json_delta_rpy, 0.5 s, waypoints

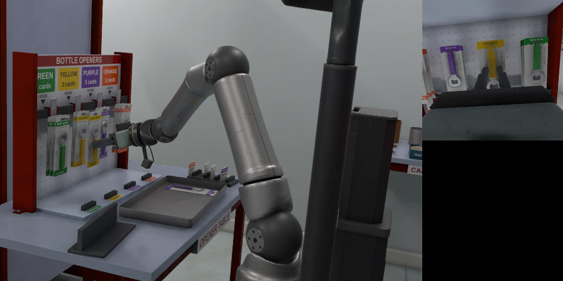R 647 -301 950, 95 0 -32, -1 100 0, 22. Base. Camera -153 1003 1279, 32 -93 -19, -94 -34 7

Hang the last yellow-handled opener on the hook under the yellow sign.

{"arm": {"position": {"x": 11.9, "y": -0.3, "z": 0.6}, "rotation": {"roll": 0.4, "pitch": -0.3, "yaw": 0.0}, "grip": 0.00}, "base": {"forward": 0.0, "left": -0.2, "turn_left": 0.0}}
